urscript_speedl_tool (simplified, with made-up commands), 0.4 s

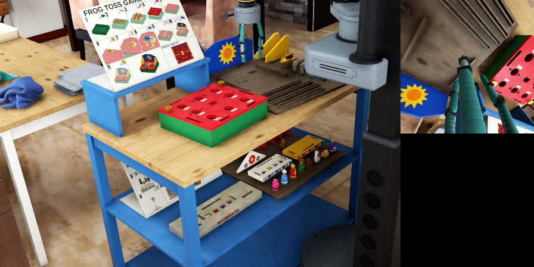R 140 658 1901, -1 100 0, 50 1 -87, 74. Base. Camera 816, -4 46 89, 100 8 0

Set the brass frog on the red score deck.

speedl(in_tool([0.219, -0.080, -0.003, 0.00, 0.00, -0.08]), a=5)
rq_move(107)
set_base([0.000, 0.000, 0.000])
